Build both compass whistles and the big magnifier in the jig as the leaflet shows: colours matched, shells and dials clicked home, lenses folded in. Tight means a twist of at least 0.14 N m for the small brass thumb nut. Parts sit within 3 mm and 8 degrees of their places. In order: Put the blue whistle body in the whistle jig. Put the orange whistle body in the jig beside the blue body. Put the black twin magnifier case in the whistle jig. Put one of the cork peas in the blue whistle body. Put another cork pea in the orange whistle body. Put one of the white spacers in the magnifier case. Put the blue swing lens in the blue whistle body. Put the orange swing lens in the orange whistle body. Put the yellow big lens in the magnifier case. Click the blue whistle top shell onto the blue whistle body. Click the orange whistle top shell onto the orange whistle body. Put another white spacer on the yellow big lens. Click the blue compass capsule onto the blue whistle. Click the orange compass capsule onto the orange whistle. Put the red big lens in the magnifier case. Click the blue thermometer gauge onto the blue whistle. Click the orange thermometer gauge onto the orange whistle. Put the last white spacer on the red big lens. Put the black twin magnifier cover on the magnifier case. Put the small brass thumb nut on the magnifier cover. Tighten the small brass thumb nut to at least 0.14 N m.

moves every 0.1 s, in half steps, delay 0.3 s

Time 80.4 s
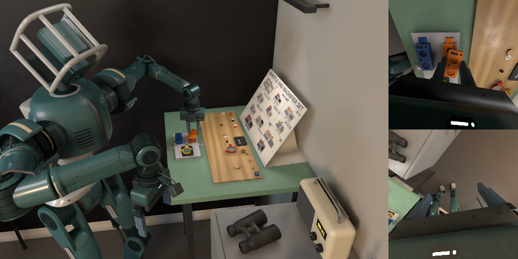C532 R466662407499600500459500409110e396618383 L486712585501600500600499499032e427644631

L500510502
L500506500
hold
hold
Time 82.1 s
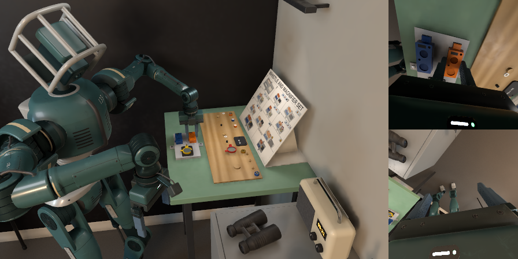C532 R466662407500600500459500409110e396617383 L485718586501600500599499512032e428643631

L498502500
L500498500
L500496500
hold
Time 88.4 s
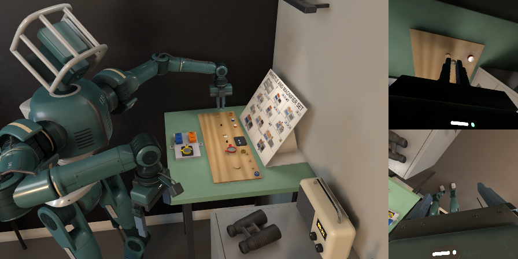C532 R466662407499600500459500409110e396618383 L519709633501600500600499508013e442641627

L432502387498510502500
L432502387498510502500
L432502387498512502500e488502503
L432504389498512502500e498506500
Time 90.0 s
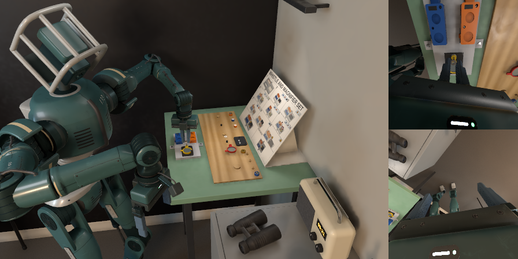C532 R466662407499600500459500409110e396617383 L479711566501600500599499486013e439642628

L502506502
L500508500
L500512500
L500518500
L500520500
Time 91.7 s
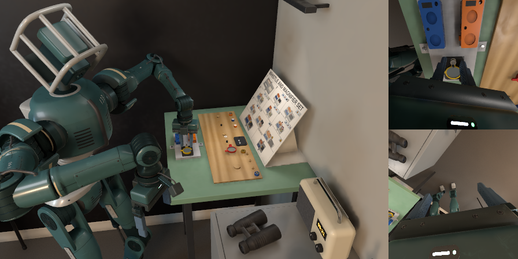C532 R466662407499600500459500409110e396618383 L479717566501600500599499486032e440641628

L513460491500508500500
L528478481500514500500
L556492461500528500500
L580500445500540500500
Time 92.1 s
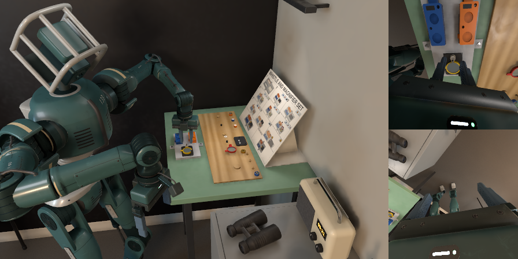C532 R466662407499600500459500409110e396617383 L480710566501600500599499483032e440641628

Re500500500 L597500435500548500500e605472436
L605500432500552500500
L607498430500554498500
L605502430500554500500
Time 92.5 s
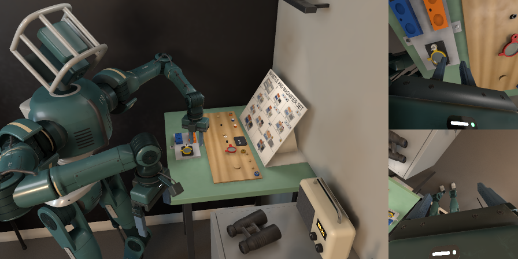C532 R466662407499600500459500409110e396618383 L496709554500600499590500456032e459637618

L605500430498552500500e573490405
L605500428498554500500e564496402
L605500430500554498500e556502393
L603504431500552498500
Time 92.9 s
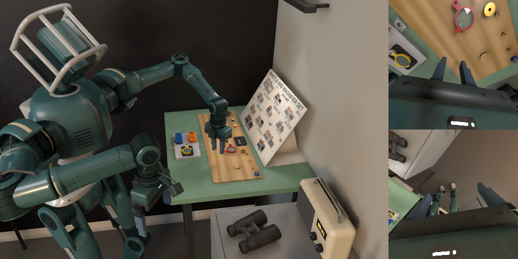C532 R466662407499600500459500409110e396617383 L520709539500600500565500424032e478633598

L599506435500550498500
L588514442500544498500
L562530460500532498500
L538542476500520500500
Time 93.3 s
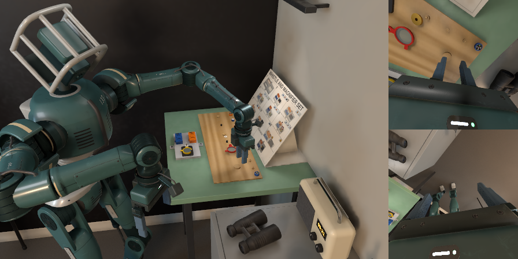C532 R466662407499600500459500409110e396618383 L542709523500600500530500405032e489636573

L519532492500510500500
hold
hold
hold
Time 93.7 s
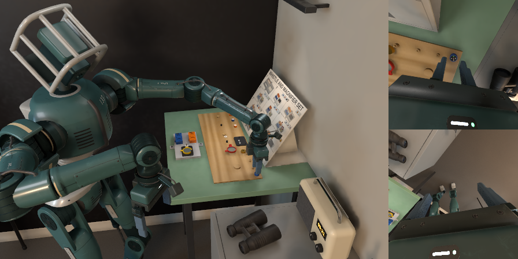C532 R467662407499600500459500409110e396618383 L552716516499600500513500401032e490643556

L500510502
L502520502498500498500
L502520502
L500512502
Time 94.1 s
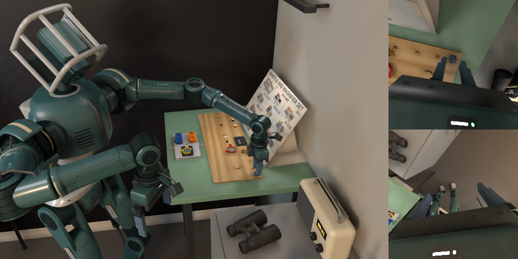C532 R466662407499600500459500409110e396618383 L552716517500600500513500401032e490644557

hold
hold
hold
L500500500500500500468
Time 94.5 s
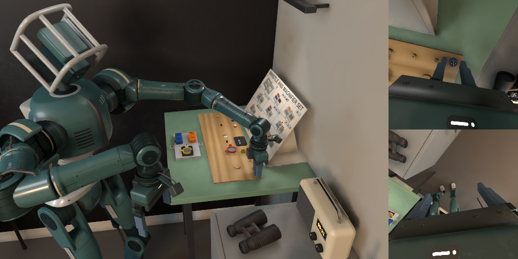C532 R466662407499600500459500409110e396618383 L552719517501600499513499401032e490645557

hold
hold
hold
L500496500
L500472502
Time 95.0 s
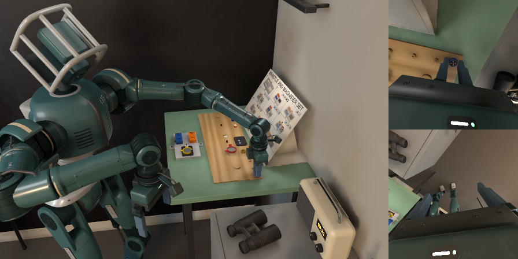C532 R466662407499600500459500409110e396618383 L552719517501600499513499401019e490645557

L496446504e504466516
L483444512e500454540
L465458525500504500500
L442478545500506502500
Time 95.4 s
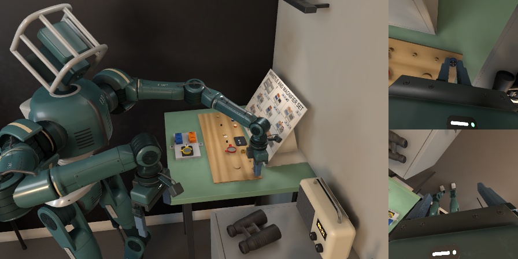C532 R467662407499600500459500409110e396617383 L552715517501600499513499401018e490642559

L420492559500508502500
L405498569500508502500
L401500573502510502500
L398502575502510502500e444490603
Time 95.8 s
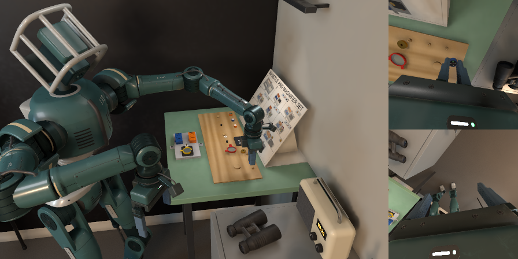C532 R467662407499600500459500409110e396618383 L542707524501600499510499401017e487635579

L396502577500510502500
L394500576500510502500
L396500575500510502500
L398500575502510502500
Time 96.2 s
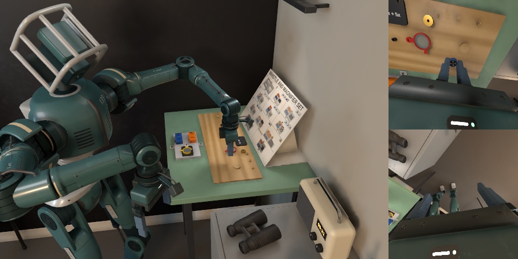C532 R466662407499600501459500409110e396618383 L520707540501600499503499400017e474633602

L398500577502510502500
L398500577500510500500
L398502577500510500500
L405502569502510502500e371532544
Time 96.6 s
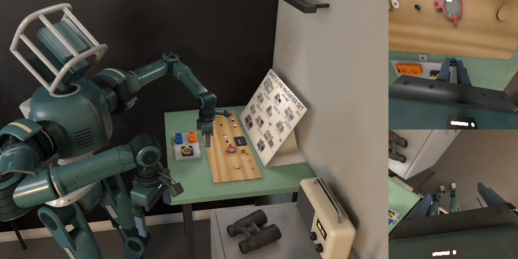C532 R466662407499600500459500409110e396618383 L498707557501600499495499400017e454638621

L418502560502508502500e379530529
L442506545502506502500
L463510531
L483522514
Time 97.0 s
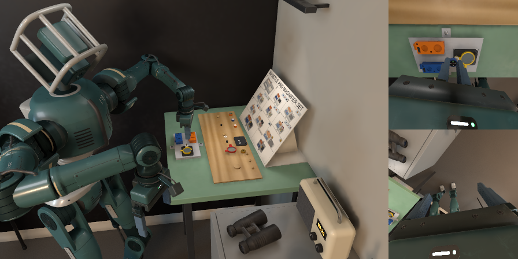C532 R466662407499600500459500409110e396618383 L476707572501600499488499401017e426645632

L496532504
L500524500
L500512500
hold
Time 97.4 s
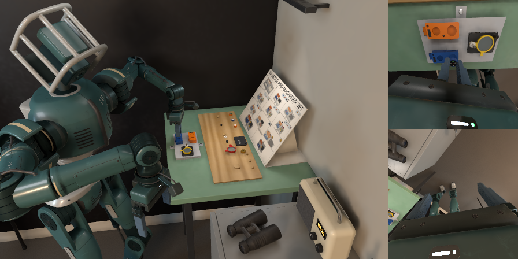C532 R466662407499600500459500409110e396618383 L469711578500600500486500401017e419645632

hold
hold
L502502502500502498500
L502506502
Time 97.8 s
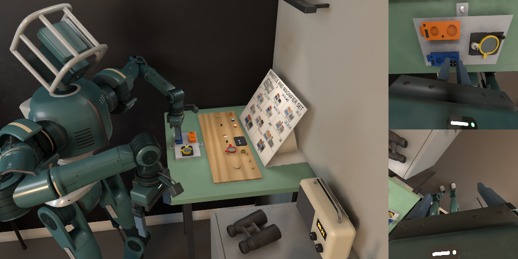C532 R466662407499600500459500409110e396618383 L469713578500600500486500401017e419645632

L500508500
L500510500
L500516500e498506502
L500520500
L500526500
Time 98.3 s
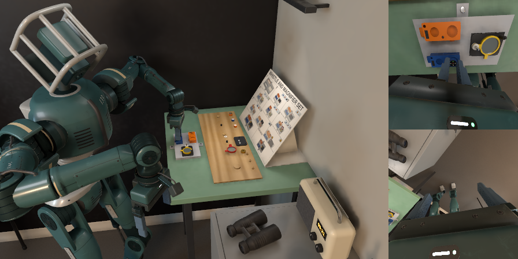C532 R466662407499600500459500409110e396618383 L470715578501600500485500401017e419644632

L500530502
hold
hold
L500518500
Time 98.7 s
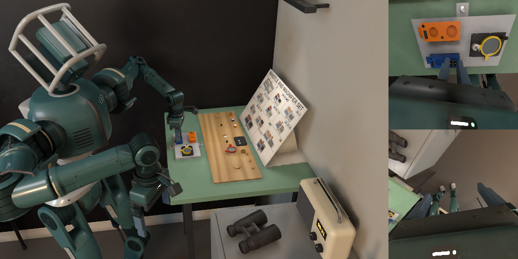C532 R466662407500600500459500409110e396617383 L470716578502600501485501401018e419645632

L498506502
L500500500
L500496500
L500494500
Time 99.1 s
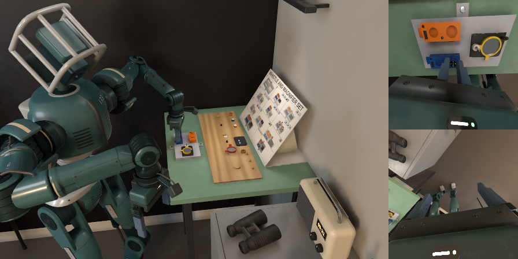C532 R466662407499600500459500409110e396618383 L470716578502600500485501401018e419645632

hold
hold
hold
L498502500500500500514
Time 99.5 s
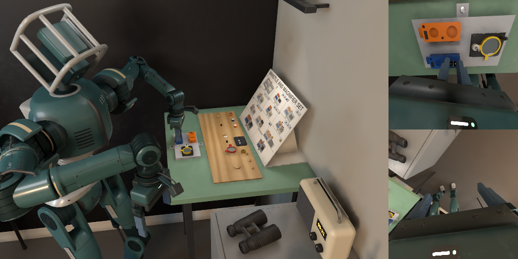C532 R466662407499600500459500409110e396617383 L470715578501600500485500401018e419645632

L498504500
L500504500
hold
hold
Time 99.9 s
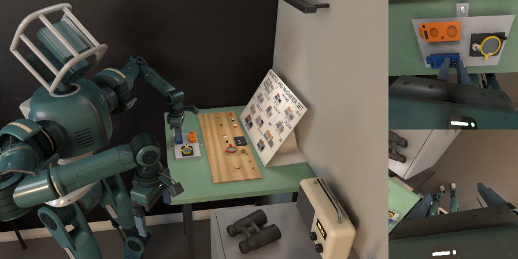C532 R466662407499600500459500409110e396617383 L469715578501600500485500401025e419645632

L500498500
L500486500
L504476502
L517478516500504500500
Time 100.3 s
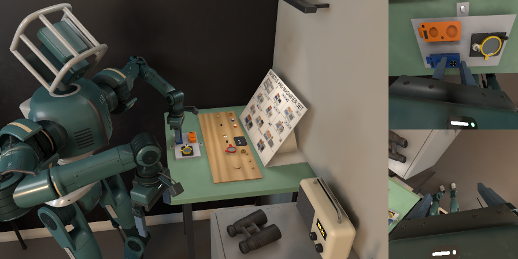C532 R466662407499600500459500409110e396617383 L470715578501600500485500401032e419645632

L533488531500512500500e498504500
L555496551500520500500e506506499
L576500571500526500500e518502498
L587500581500528500500e530498497
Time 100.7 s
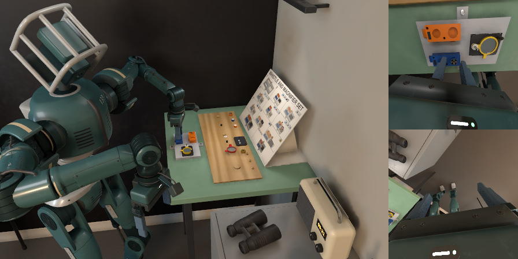C532 R466662407499600500459500409110e396618383 L472711580501600500483500401032e418645632

L590500585500530500500e541492496
L590500587500532500500e551488493
L592500587502532500500e557492489
L594500587502532498500
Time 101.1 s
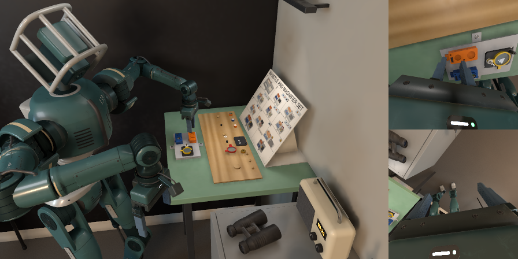C532 R466662407499600500459500409110e396617383 L489711596501600499464500407032e424645632

L592502587500532498500
L592502587500532500500
L592502585502530500500
L579504574502526498500
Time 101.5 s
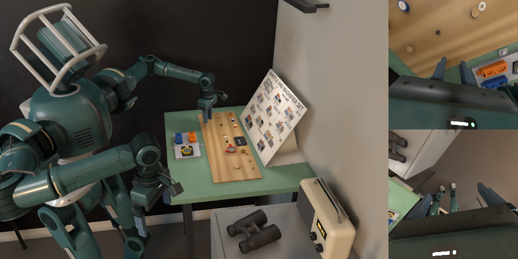C532 R466662407499600500459500409110e396617383 L509711615501600499443499418032e438642629

L568506565502524498500
L553514551502518500500
L539526536502512498500
L524526520502508498500
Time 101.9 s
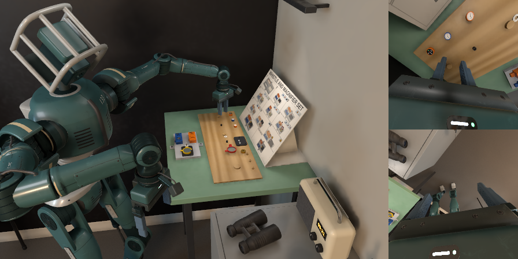C532 R467662407499600500459500409110e396617383 L527711633500600498427499432032e458639619

L511514509
hold
hold
hold
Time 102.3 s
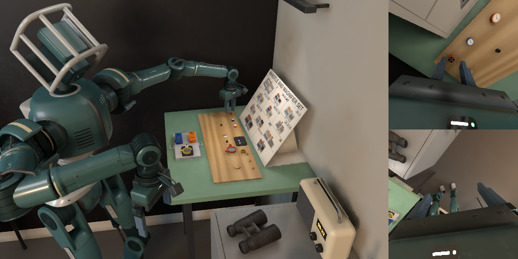C532 R467662407499600500459500409110e396617383 L535716639500600499421500438032e468643610

L500510502502500500500
L500518502
L502518500
L502512500
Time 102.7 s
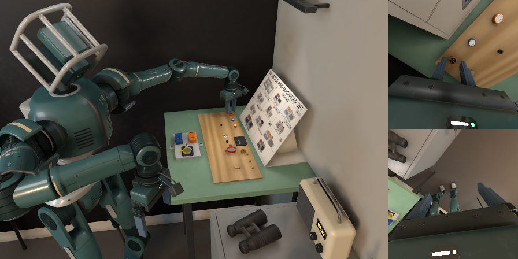C532 R466662407499600500459500409110e396617383 L535717640501600500421500438032e468643610

hold
hold
hold
L500500500500500500468
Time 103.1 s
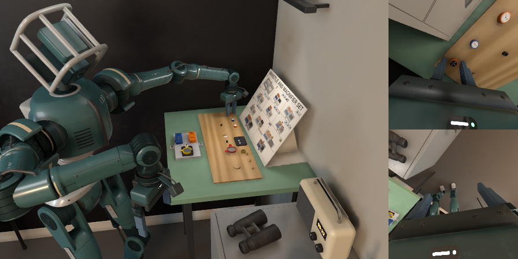C532 R466662407499600500459500409110e396617383 L535719640501600500421501438032e470645608

hold
hold
hold
hold
hold
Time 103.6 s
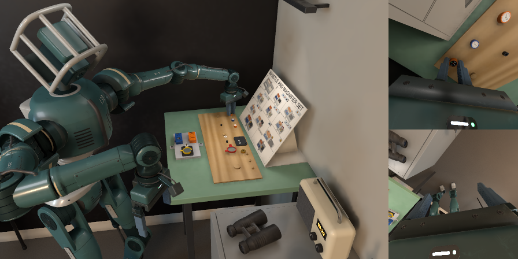C532 R466662407499600500459500409110e396617383 L535719640501600500421501438019e469645608

L498488500
L498464498
L489456489
L473470469
L457486450
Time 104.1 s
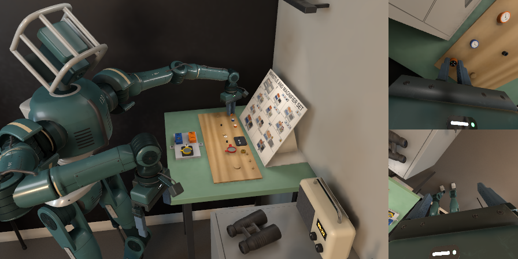C532 R467662407499600500459500409110e396617383 L535717640500600500421501438018e468642610

L446494433
L437498422498502500500
L428500411
L423500404498502502500e433520528
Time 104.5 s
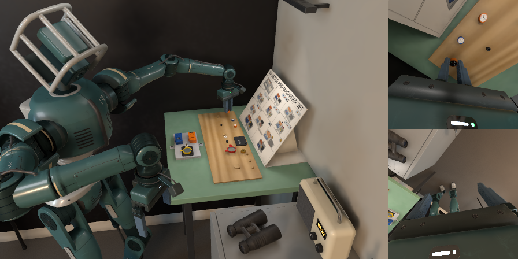C532 R466662407499600500459500409110e396617383 L528711632501600501421501438018e453639622

L421502402e444524519
L419502402
L421500402498502502500
L419502404
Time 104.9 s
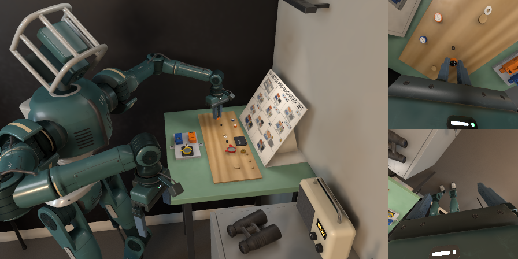C532 R466662407499600500459500409110e396618383 L512711613502600501421502439018e438643629

L423502406
L432504417e492506501
L450508439
L469512465498502502500
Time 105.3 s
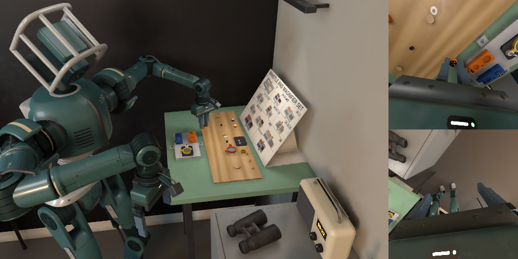C532 R466662407499600500459500409110e396617383 L495711592502600501420502439018e431644631

L483512484
L495508493
hold
hold
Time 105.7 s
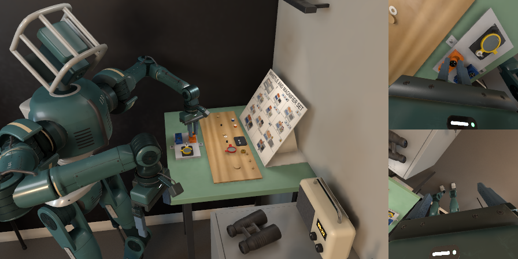C532 R466662407499600500459500409110e396617383 L485713580501600500420501440018e431644631

L502500502
L502502502
L502504500
L502508500
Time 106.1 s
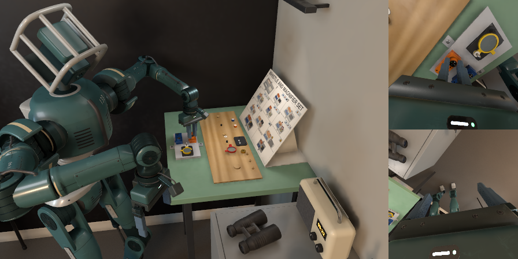C532 R466662407499600500459500409110e396617383 L485713580501600500420500440018e431644631

L502510500
L500516500
L500520500
L500526500
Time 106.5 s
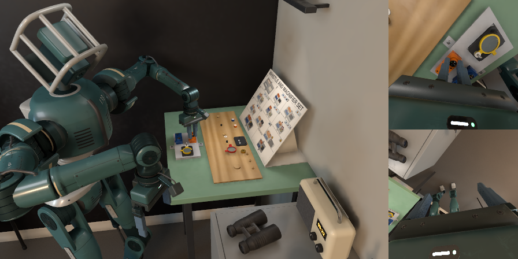C532 R466662407499600500459500409110e396617383 L486715580501600500420500440018e432644630

L500532502
L500532502
L500530502
L500520502
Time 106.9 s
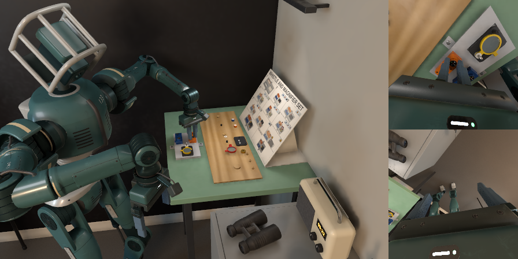C532 R466662407500600500459500409110e396617383 L486715580501600500420501440019e432643630

L500508502
L500502502
L500498502
L500496500
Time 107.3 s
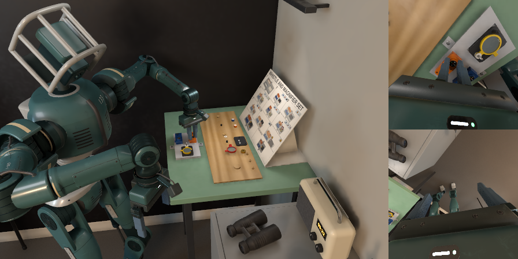C532 R466662407499600500459500409110e396618383 L486715580501600500420501440018e432644630

hold
hold
hold
hold
